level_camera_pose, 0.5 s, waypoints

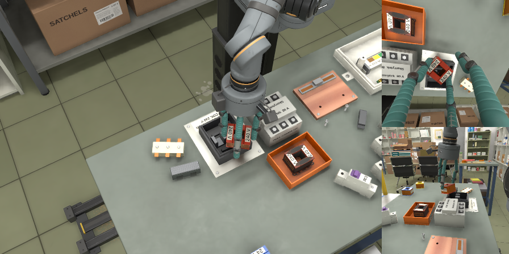R 71 926 513, -3 98 -19, -16 -19 -97, 72. Camera 2072, -5 86 51, 100 5 0
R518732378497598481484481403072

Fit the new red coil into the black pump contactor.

R510732387478596483433472431069
